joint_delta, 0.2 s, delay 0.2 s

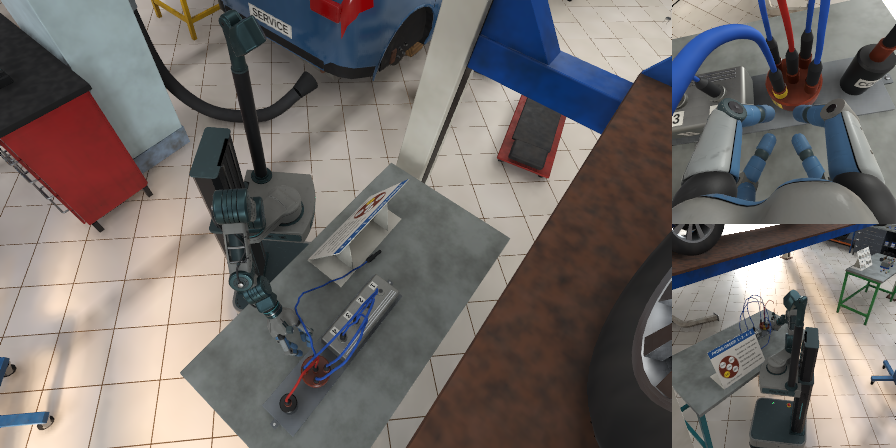R joints 127 -47 21 132 -28 -7 107, 183 -519 82, 54 -42 -72, -82 -11 -56, 40, tips 0 -30 157, 29 0 158, 0 29 157, -29 0 158. Torso joints 585. Base. Camera 264 -809 1363, 1 52 -86, 100 6 4

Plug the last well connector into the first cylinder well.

R502500500502497501498501t500500501i500500500m500500500r500500500 B500500500
